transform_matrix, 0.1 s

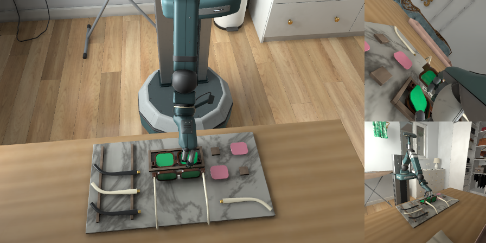R 709 -92 22, 16 -11 -98, 99 -5 16, 28, tips 16 17 107, 16 76 108, 6 44 73. Base. Camera 1157 -162 846, -58 7 -81, 13 99 0
matrix: 0.063 0.985 0.158 0.709 0.993 -0.047 -0.108 -0.092 -0.099 0.164 -0.982 0.022; gripper: 0.028; thumb: 0.016 0.017 0.107; index: 0.016 0.076 0.108; middle: 0.006 0.044 0.073
base: 0.000 0.000 0.000

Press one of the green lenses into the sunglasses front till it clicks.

matrix: 0.088 0.978 0.187 0.704 0.992 -0.070 -0.103 -0.098 -0.087 0.195 -0.977 0.044; index: 0.015 0.076 0.108
